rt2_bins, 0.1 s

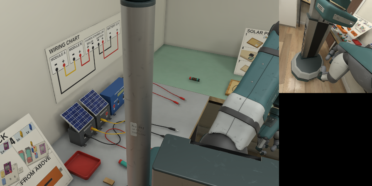R 363 -175 112, -20 -19 -96, -70 71 0, 13, tips 17 27 106, 17 67 108, 6 44 74. Base. Camera -433 33 811, 79 29 -54, 35 -94 0

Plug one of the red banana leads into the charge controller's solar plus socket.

0 128 128 128 128 128 128 219 128 128 128 128 128 128 128 128 128 129 128 129
